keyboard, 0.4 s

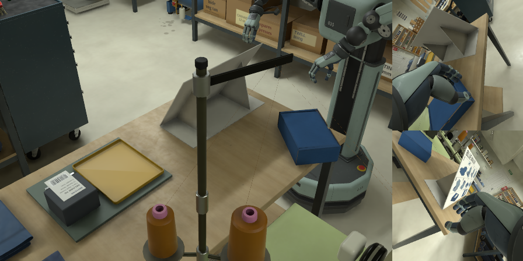R 237 820 1714, -8 98 -19, -45 -21 -87, 31, tips 13 17 104, 18 61 105, 4 61 105, -10 61 102. L 468 823 1384, 0 100 -1, 100 0 2, 35, tips 13 -15 105, 18 -63 105, 3 -63 105, -10 -64 102. Base. Camera 1808, -1 61 79, 100 1 0

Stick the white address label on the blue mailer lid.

R> x1 B 7 -115 4.5
